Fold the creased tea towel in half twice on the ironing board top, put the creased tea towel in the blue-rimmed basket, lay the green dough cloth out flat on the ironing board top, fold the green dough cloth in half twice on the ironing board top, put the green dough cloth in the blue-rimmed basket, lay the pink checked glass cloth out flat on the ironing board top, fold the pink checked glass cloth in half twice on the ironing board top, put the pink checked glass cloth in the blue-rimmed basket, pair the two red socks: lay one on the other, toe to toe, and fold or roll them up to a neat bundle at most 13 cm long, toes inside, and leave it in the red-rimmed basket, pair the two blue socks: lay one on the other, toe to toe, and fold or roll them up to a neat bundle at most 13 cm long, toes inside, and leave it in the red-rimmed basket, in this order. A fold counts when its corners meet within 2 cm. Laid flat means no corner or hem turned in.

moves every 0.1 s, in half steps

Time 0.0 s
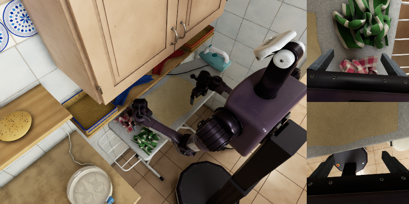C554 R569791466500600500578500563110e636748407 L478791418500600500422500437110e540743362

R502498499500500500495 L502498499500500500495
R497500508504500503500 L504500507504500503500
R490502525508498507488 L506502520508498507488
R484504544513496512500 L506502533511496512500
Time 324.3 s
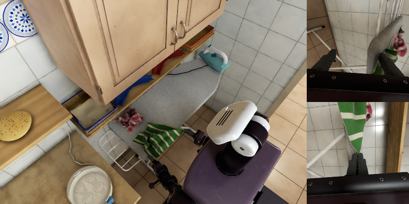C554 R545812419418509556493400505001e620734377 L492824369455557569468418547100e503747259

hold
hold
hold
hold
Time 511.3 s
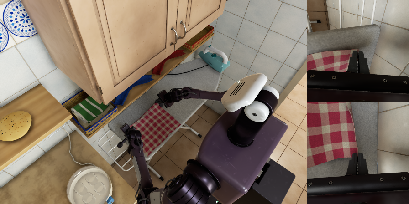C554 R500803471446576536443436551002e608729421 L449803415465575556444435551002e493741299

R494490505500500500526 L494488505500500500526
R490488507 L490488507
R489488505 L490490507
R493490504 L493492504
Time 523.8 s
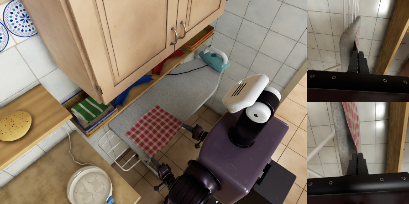C554 R543807427420511560491401507002e635736390 L492807371440510579493401508001e514745272

R502458499e521480528 L502456499
R502452499e523474533 L502452499
R501446502499500503500e528470528 L503448501502500499500
R503444501 L503444501
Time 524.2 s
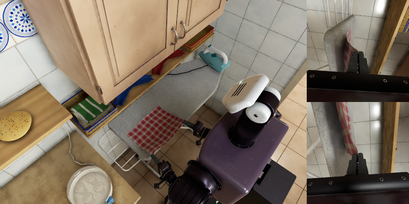C554 R543796427420510559492401507002e641731397 L492796371440510579492401507001e509743266

R505444502 L503444501
R505444502 L504446500
R504446500 L505446502
R504446500 L505444502
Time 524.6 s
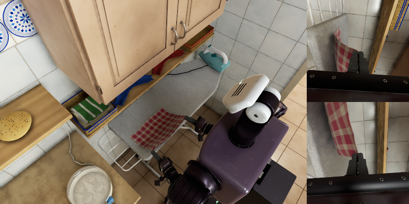C554 R544784428420510560492401507002e646724402 L493784372440510579492401507001e505740262

R504444500 L504444500
R507444501 L506446499e502490481
R508446498 L508446498
R510446497503500501500 L510446497501500502500
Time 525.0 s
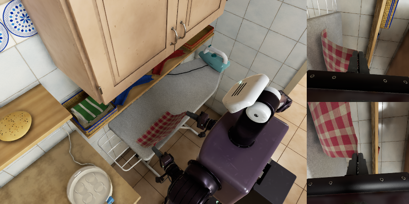C554 R545772428420510560493401507002e650716407 L495772372440510579493401507001e504738258

R512446494504500503500 L512446494504500503500
R516446492 L514448493504500503500e510496484
R516446492504500503500 L516448492e520494478
R518444491504500503500 L518446491504500503500
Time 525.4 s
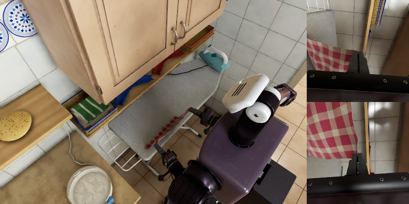C554 R549760427420508560494400505002e653708411 L498760371440508579494400506001e505737254

R519444488502500504500 L517444489
R519444488502500504500 L519442488504500503500
R519448488e516462505 L519448488e526496480
R512474489e516480492 L513476491e528496481
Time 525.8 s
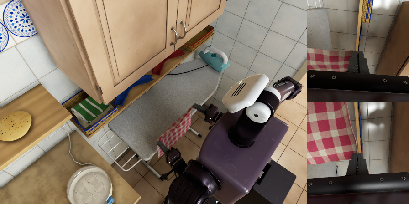C554 R553749425420507559495400505002e656699414 L502749369439506579495400504001e508735250

R508506494e509504487 L508506494e513500495
R502538499500500500500e503524480 L503538496500500500500
R499556498499500498500 L499558498497500499500
R499540498499500498500 L500540500499500498500
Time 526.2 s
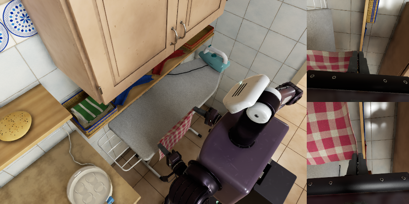C554 R553757425420507560495400505002e657703409 L502758369439507579495400505001e511736250

hold
hold
hold
hold
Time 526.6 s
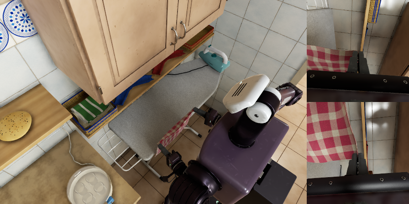C554 R553758425420507559495400505002e657704409 L503758369439507579494400505001e511736251

hold
R499520498498500496500 L499522498496500497500
R496540502495500494500 L496542500495500494500
R489540510492500493500 L487538509494500492500
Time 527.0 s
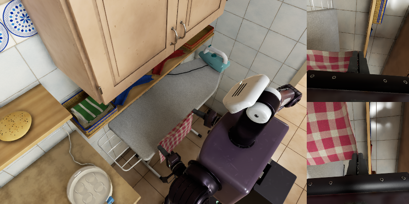C554 R553764426420511559492401508002e657706408 L502764370440511579491401508001e512737251

R478530518490500489500 L478530518490500489500
R465526529488500486500 L465526529489500488500
R456522536488500486500 L457524535489500488500
R455522539488500486500 L455522539486500487500
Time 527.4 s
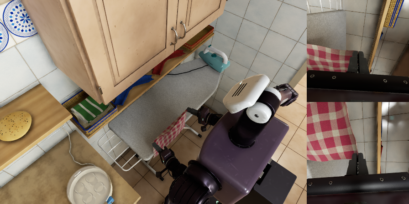C554 R544770433422524558482403516002e654707410 L494770377441523577483403516001e509738255

R456522538488500486500 L455522539486500487500
R461524533487500488500 L461524533489500488500
R465526529486500487500 L465526529488500486500
R467526528488498486500 L466526526488500486500
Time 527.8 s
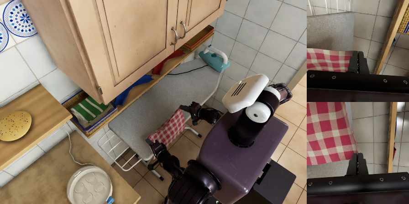C554 R536776441425537555473407525002e650709413 L485776385444536575473407525001e505740261

R467526528488498486500 L467528528488500486500
R467528528486500487500 L467530528486502487500e476502528
R469528527486500487500 L467530528486502487500e476500528
R469528527488500486500 L466528526488500486500e481502528
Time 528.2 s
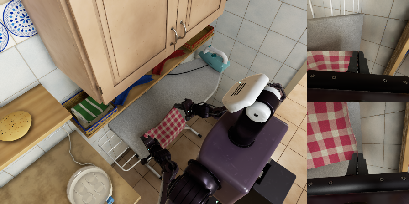C554 R528782448429549551464413533002e646712416 L477783392449549571463413534001e501741267

R469528527488500486500 L471528526488500486500
R469528527488500486500 L468528525488500486500
R468528525489500488500 L468528525489500488500
R468528525489500488500 L468528525490500489500
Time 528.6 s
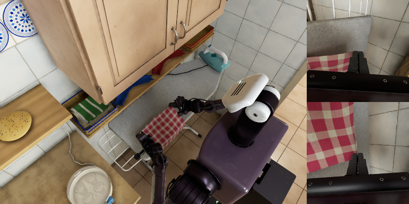C554 R521790455435560546455420541002e639717418 L470789399454560566455420541001e498742274

R469528527489500488500 L469528527490500489500
R469526527490500489500 L467528528489500488500
R469526527490500489500 L469526527489500488500
R470522524490500489500 L472522523491502491500
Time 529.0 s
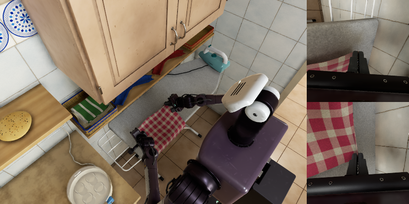C554 R514796462440569541449428547002e629723419 L463796406459568561449428547001e497743283

R472518521491500491500 L474520520494502492500
R477514516495500494500 L478516518494500492500
R482512514495500494500 L481512516495500494500
R486510512495500496500 L484508513495500496500
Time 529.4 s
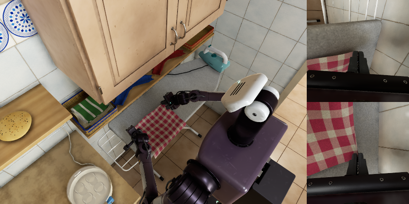C554 R509800466444574538445433550002e621726420 L458800410463573557446433550001e497743290

R488506508496500497500 L488508508497500495500
R495502503
R497498499499500498500
hold
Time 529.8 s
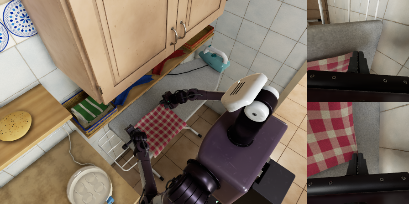C554 R507801467445575536444434551002e618727421 L457801411464574557444434551001e497743293

hold
hold
hold
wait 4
R498498501 L496498502
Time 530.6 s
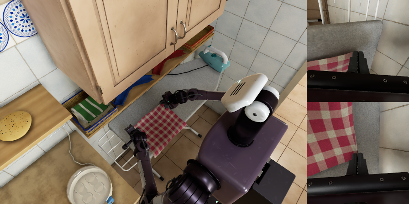C554 R507801467445575536444434551002e617727421 L456801411464574557444434551001e497743293

R496498505 L493498504
R494498505 L491498505
R494498505 L491500505
R494498505 L491498505
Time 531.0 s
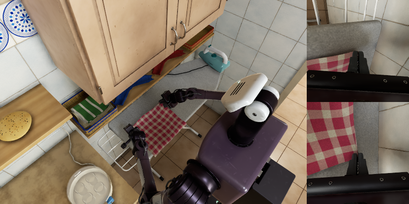C554 R506801469445575536444435551002e616727421 L455801413464574557444434551001e496742295

R493496504 L493498504
R496496500 L496498502
hold
hold
hold
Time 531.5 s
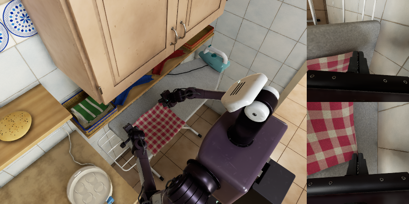C554 R505800470445575536444434551002e615727421 L454801414464574557444434551001e496742296

hold
R506490495503500501500 L505488493501500502500
R512478489504500503500 L512478487502500504500
R520466481505500506500 L519470479505500506500
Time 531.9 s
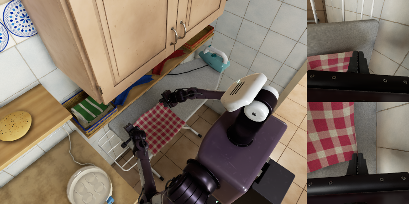C554 R507797469444574538446433550002e617726421 L455797413463573558446433550001e496742294

R524462477506500508500 L525464474506500508500
R527468473506500508500 L529470474506500508500
R528478475508500507500 L529480474508500507500
R529490474509500509500 L531492473508500507500
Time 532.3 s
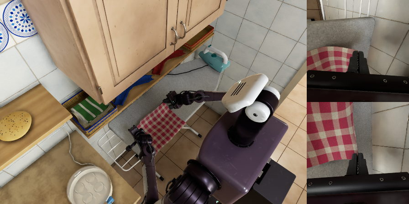C554 R513792463440568542450427546002e627723420 L462792407459567562450427546001e496743285

R530500471507500510500 L531498473509500509500
R534504469509500509500 L532504470509500509500
R536506468509500509500 L536506468506500508500
R535508467509500509500 L536508468506500508500
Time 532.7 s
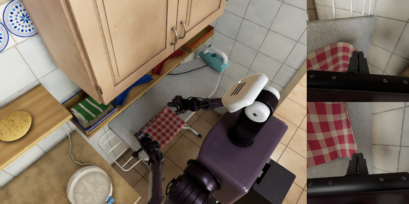C554 R520793457435561546455421541002e636720418 L470793401455561566455421542001e497742278

R536510468508500507500 L536512468509500509500
R534512469509500509500 L535512471509498509500
R531512473509500509500 L533512472509498509500
R531516473509500509500 L531516473510500511500
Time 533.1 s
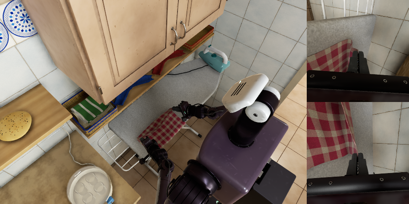C554 R528796451431554549460416536002e641719414 L477796395451553569460416536001e501742273

R529520474510500511500 L529520474508500512500
R528522472510500511500 L529524474507500510500
R528524472510500511500 L530524476510500511500
R529524474510500511500 L529524474510500511500
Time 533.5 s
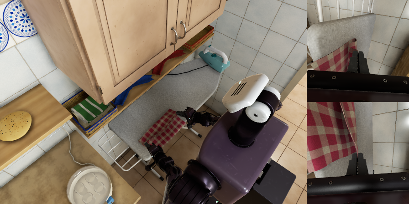C554 R535802445427544552467410530002e643722409 L484801390447544572467410530001e505743271

R529522474510500511500 L529522474510500511500
R529520474511502512500 L529522474513500512500
R529520474511500512500 L530520476513500512500
R525516478509500509500 L525516478509500509500
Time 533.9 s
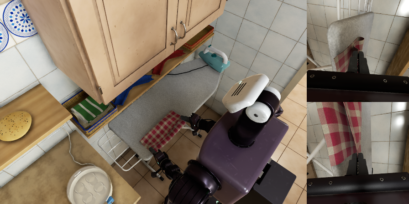C554 R541806440424534555475406523002e643726402 L490806384444533576475406523001e511744270

R517508485508500507500 L517510485505500506500
R507504492 L507504492
L502502495501500502500
R499498498
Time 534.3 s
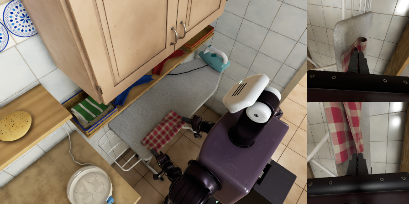C554 R543807439423531556477405520002e643728400 L492807383443531576477405521001e513745271

hold
hold
hold
R505502493502500504500 L504500494504500503500
R507504487505500506500 L506504490505500506500
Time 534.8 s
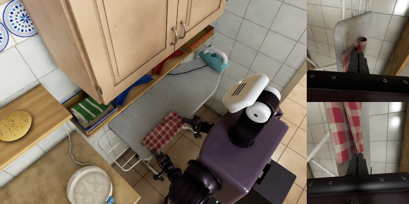C554 R543808438423529556479404520002e643728399 L492808382443529577479404520001e514745271

R510506484508500507500 L510506488506498508500
R511504486508502507500 L510504488508498507500
R511504486506502508500 L512504487508500507500
R511504486506500508500 L509504487506500508500
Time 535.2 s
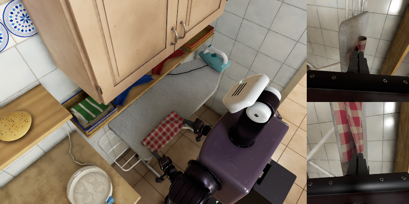C554 R545809435422521558484402515002e641731395 L495809380441521578484402515001e517746273

R512504487505500506500 L509506487505500506500
R510504488505500504500 L510506488505500504500
R506502490505500504500 L507502492504500503500
hold
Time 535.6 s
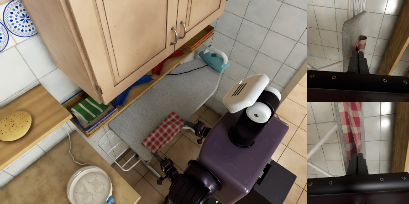C554 R547810433421517559488401512002e640733391 L496810378440517578487402512001e520746274

hold
hold
hold
hold
R500494500500500500510 L499494498501500502510
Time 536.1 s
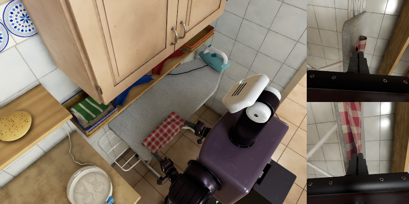C554 R547810434421517559488401512002e640733391 L496810379440517578487402512001e520746274

R500490500500500500512e503494514 L498492496500500500512
R499490498e502494513 L499492498
R497492499 L499494498
R499496498 L499494498
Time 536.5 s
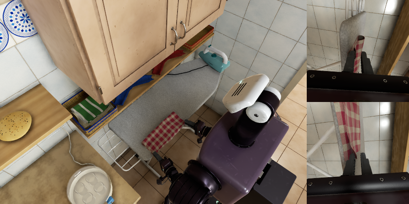C554 R547808434421517559487401512014e640732393 L496809379440518578487402512013e519746273

R502496499
R507498501 L495498491
R513498507 L492500484
R515498512 L487500480
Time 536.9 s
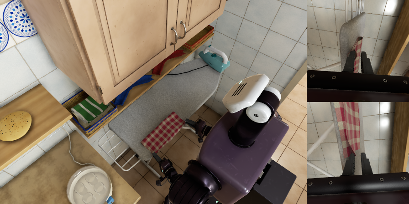C554 R549808436421517559488401512014e641732394 L494809377440518578487402512013e518746271

R519498515 L485498479
R520498512 L484498477
R521498510 L486500473
R522500500 L492500471
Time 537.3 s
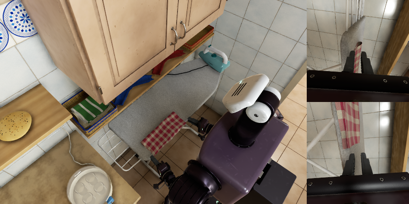C554 R553808439421517559488401512014e642730395 L491808372440518578487402512013e516744268

R525500487 L496498466
R527498473 L504498464
R523496466 L510500466
R512498476 L507500478
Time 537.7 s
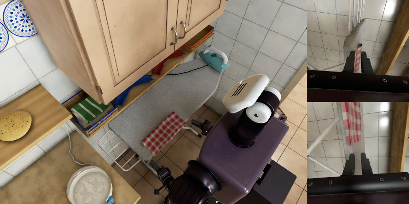C554 R558808433421517559487402512014e645729393 L492809365440518578487402512013e516743263

hold
hold
hold
hold
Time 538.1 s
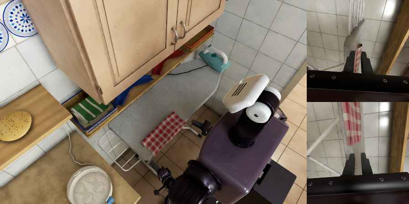C554 R558808433421517559488401512014e645729392 L492808365440518578487402512013e516743262

R503498496496500502500
R502500495492502506500 L500498496501500502500
R504500494489504510500 L499500494
R504500494488504511505 L499500494
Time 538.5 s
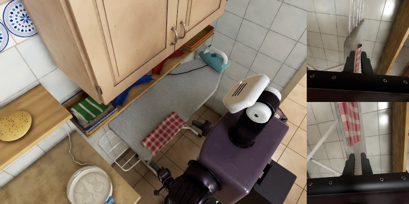C554 R559809432421517559493402519014e645729391 L492809364440517578488401512013e516743262

R504500494484504513500 L497500495
R503500492480504514500 L497500495500500500504
R504500491478506518500 L498500492
R504502491476506519510 L498498492
